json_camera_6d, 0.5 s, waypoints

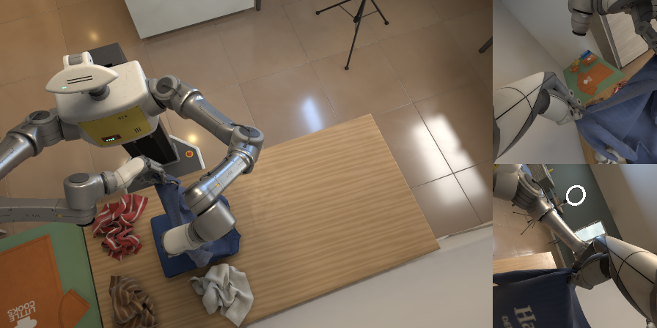R -266 41 1105, 56 34 75, 57 -82 -6, 0, tips 17 41 135, 24 54 136, 7 53 136, -11 51 132. L -195 225 1041, -9 36 93, 94 -28 19, 0, tips 17 -41 135, 26 -54 136, 7 -54 136, -11 -51 132. Base. Camera 2459, 0 -33 -94
{"right": {"position": [-0.266, 0.041, 1.105], "rotation": [-0.593, -0.467, 0.656, 0.575, -0.816, -0.061], "gripper": 0.000, "thumb": [0.017, 0.041, 0.135], "index": [0.024, 0.054, 0.136], "middle": [0.007, 0.053, 0.136], "ring": [-0.011, 0.051, 0.132]}, "left": {"position": [-0.195, 0.225, 1.041], "rotation": [-0.328, -0.892, 0.312, 0.941, -0.278, 0.194], "gripper": 0.000, "thumb": [0.017, -0.041, 0.135], "index": [0.026, -0.054, 0.136], "middle": [0.007, -0.054, 0.136], "ring": [-0.011, -0.051, 0.132]}, "base": [0.000, 0.000, 0.000]}

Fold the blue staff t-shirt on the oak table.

{"right": {"position": [-0.267, 0.042, 1.104], "rotation": [-0.591, -0.467, 0.658, 0.574, -0.816, -0.064], "gripper": 0.000, "thumb": [0.020, 0.068, 0.125], "index": [0.021, 0.039, 0.130], "middle": [0.006, 0.045, 0.132], "ring": [-0.011, 0.051, 0.132]}, "left": {"position": [-0.198, 0.226, 1.041], "rotation": [-0.328, -0.892, 0.312, 0.941, -0.279, 0.192], "gripper": 0.001, "thumb": [0.020, -0.067, 0.125], "index": [0.022, -0.041, 0.130], "middle": [0.006, -0.045, 0.132], "ring": [-0.011, -0.052, 0.132]}, "base": [0.000, 0.000, 0.000]}
